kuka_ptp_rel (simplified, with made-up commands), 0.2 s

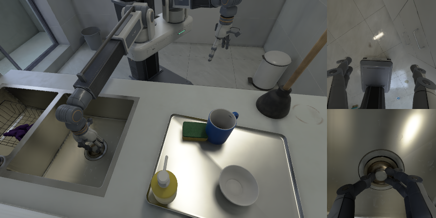R joints 63 85 273 1 -81 -109, 376 -798 -3, 5 -5 -100, 70 71 0, 18, tips 0 -21 145, 12 16 146, -12 14 146. L joints -25 105 137 0 -105 115, 536 -60 205, 0 0 -100, 0 -100 0, 126, tips 0 75 145, 12 -74 147, -12 -74 147. Torso joints 398. Camera 852 -794 679, -45 44 -78, 73 68 -4

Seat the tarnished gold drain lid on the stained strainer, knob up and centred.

R: PTP_REL {A1 0.03, A2 0.30, A3 0.5, A4 0.00, A5 -0.29, A6 -0.02}
R: GRIP(4.4)
R: SET_thumb({thumb_x 0.0, thumb_y -10.4, thumb_z 3.6})
R: SET_index({index_x 0.0, index_y 9.2, index_z 3.5})
R: SET_middle({middle_x 0.0, middle_y 7.6, middle_z 3.7})
